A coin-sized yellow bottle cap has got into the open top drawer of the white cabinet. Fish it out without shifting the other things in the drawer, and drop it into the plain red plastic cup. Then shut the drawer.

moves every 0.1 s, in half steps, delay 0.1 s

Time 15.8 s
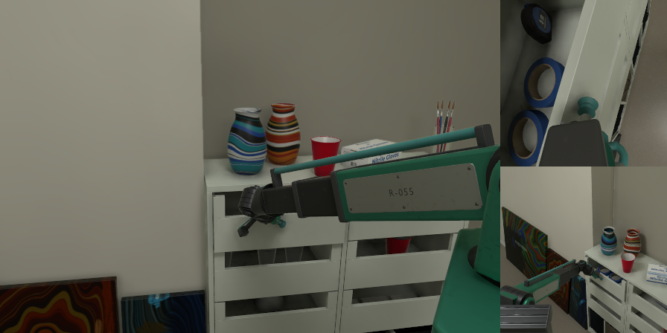C517 R526629528548561562560529425040e515590478

R497500517
R498502511
hold
R500500500
hold
R501498498
R502490485
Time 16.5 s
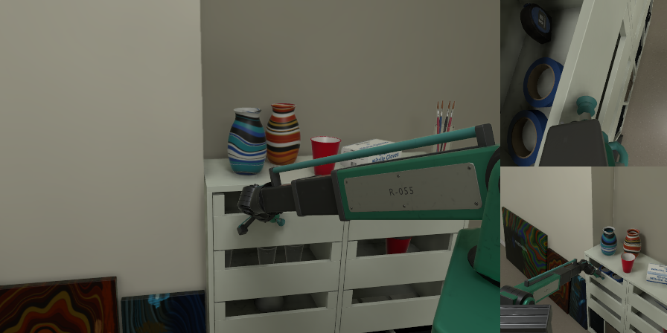C517 R525629531548561562560529425040e515590481

R506482466
R509470445
R513460431
R513460431
R512466440
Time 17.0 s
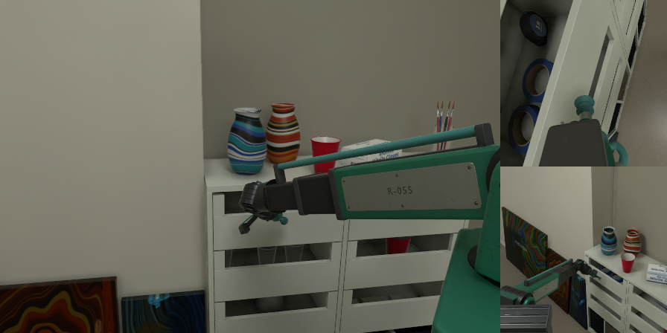C517 R527622520548561562560529425040e517584470

R509476454
R507484469
R502490485
hold
hold
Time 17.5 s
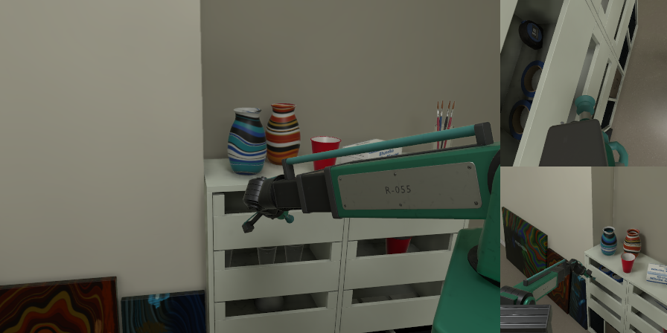C517 R529616509548561562560529425040e520578459

hold
hold
hold
hold
hold
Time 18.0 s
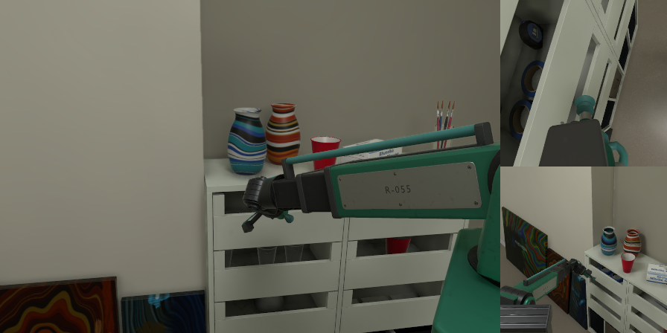C517 R529616509548561562560529425040e520578459

hold
hold
hold
hold
hold
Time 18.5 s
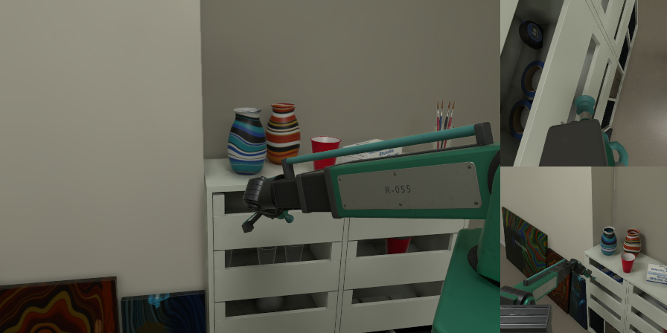C517 R529616509548561562560529425040e520578459

done
